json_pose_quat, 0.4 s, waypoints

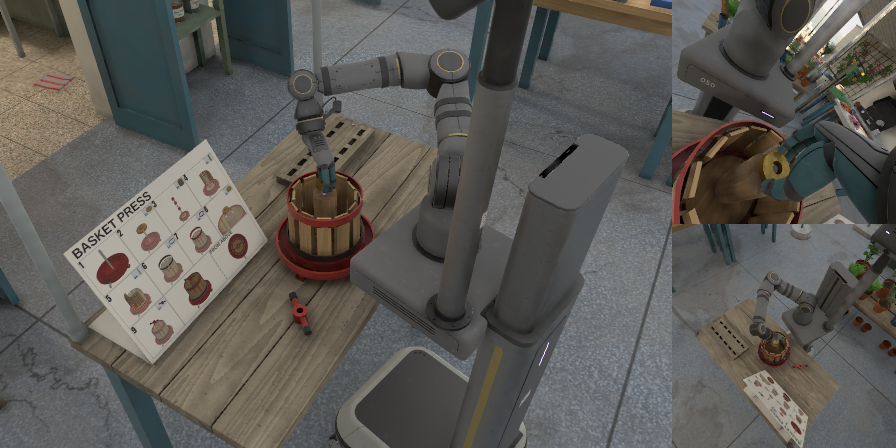R 341 86 222, 0 -1 -100, -88 47 -1, 35, tips 13 15 105, 18 63 106, 3 61 105. Base. Camera -390 820 1108, 49 -52 -70, -73 -69 0
{"arm": {"position": [0.341, 0.086, 0.222], "rotation": [0.000, -0.517, 0.856, -0.003], "gripper": 0.035, "thumb": [0.013, 0.015, 0.105], "index": [0.018, 0.063, 0.106], "middle": [0.003, 0.061, 0.105]}, "base": [0.000, 0.000, 0.000]}

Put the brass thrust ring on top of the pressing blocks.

{"arm": {"position": [0.342, 0.085, 0.200], "rotation": [0.001, -0.517, 0.856, -0.006], "gripper": 0.020, "thumb": [0.013, 0.027, 0.103], "index": [0.017, 0.055, 0.104], "middle": [0.004, 0.058, 0.105]}}
